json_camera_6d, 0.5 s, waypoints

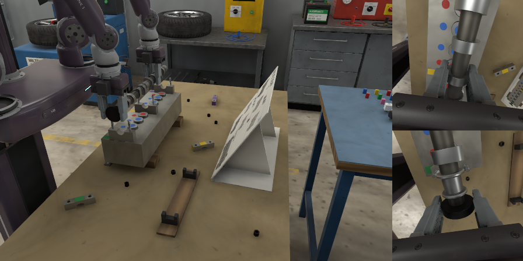R -238 -46 897, -1 88 48, 97 12 -21, 50. L -163 -190 1164, 1 87 48, 97 11 -22, 32. Base. Camera 627, 0 -87 -49
{"right": {"position": [-0.238, -0.046, 0.897], "rotation": [0.245, -0.467, 0.849, 0.970, 0.123, -0.212], "gripper": 0.050}, "left": {"position": [-0.163, -0.190, 1.164], "rotation": [0.244, -0.473, 0.847, 0.970, 0.106, -0.220], "gripper": 0.032}, "base": [0.000, 0.000, 0.000]}

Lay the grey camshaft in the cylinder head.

{"right": {"position": [-0.240, -0.009, 0.926], "rotation": [0.253, -0.472, 0.844, 0.967, 0.125, -0.220], "gripper": 0.040}, "left": {"position": [-0.166, -0.153, 1.190], "rotation": [0.244, -0.478, 0.844, 0.970, 0.117, -0.214], "gripper": 0.022}, "base": [0.000, 0.000, 0.000]}
